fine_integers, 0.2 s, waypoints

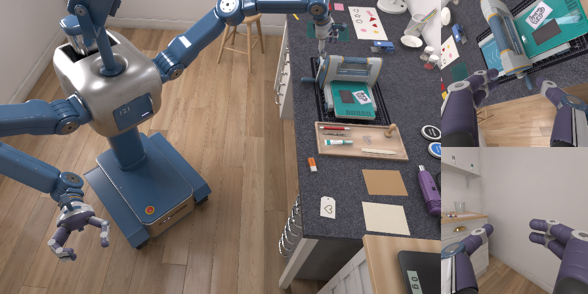R 617 -366 257, 97 -15 19, -17 -98 10, 58, tips 0 -45 144, 12 30 132, -12 30 132. L 457 765 231, 14 44 -89, 31 -87 -38, 63, tips 0 46 146, 12 -35 147, -12 -35 147. Camera 1023 -292 1002, -47 39 -79, 64 77 0
61700,-36602,25676,18847,-493,22598,5790,0,-4479,14410,1152,3021,13183,-1151,3021,13183,45745,76524,23109,-26650,-3873,-2919,6307,0,4559,14611,1151,-3457,14702,-1152,-3457,14702

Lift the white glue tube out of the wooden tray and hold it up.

62046,-35036,27017,17760,1559,22526,4612,0,-3479,13310,1152,2724,13043,-1151,2724,13043,50943,74571,22460,-25801,-4336,-4314,4461,0,3759,14611,1151,-2257,14702,-1152,-2157,14702
